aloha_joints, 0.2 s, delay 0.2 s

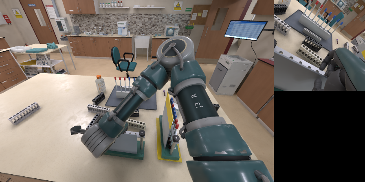R joints 116 25 -128 131 64 -93 149, 445 -108 186, 12 -9 -99, 73 -67 15, 11, tips 17 29 106, 17 66 108, 6 43 73, -10 41 63, -22 39 57. Torso joints 899. Base. Head -29 35. Camera 131 -45 657, 71 -39 -58, -48 -88 0
[2.022, 0.434, -2.236, 2.293, 1.114, -1.617, 2.598, 0.11, 0.017, 0.029, 0.106, 0.017, 0.066, 0.108, 0.006, 0.043, 0.073, -0.010, 0.041, 0.063, -0.022, 0.039, 0.057, 0.899, 0.000, 0.000, 0.000, -0.499, 0.619]

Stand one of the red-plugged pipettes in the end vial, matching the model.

[2.063, 0.452, -2.203, 2.304, 1.159, -1.629, 2.565, 0.11, 0.017, 0.028, 0.106, 0.017, 0.066, 0.108, 0.006, 0.044, 0.074, -0.010, 0.041, 0.065, -0.021, 0.039, 0.059, 0.899, 0.000, 0.000, 0.000, -0.497, 0.617]
